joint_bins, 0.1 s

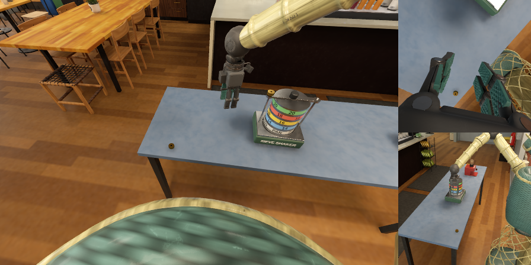R joints 136 12 40 106 136 52 125, 688 10 254, 0 0 -100, -93 -36 0, 49. Torso joints 658. Base. Camera 125 15 701, 62 13 -77, 21 -98 0

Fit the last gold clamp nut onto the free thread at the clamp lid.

123 124 133 129 122 127 115 112 128 128 128 128
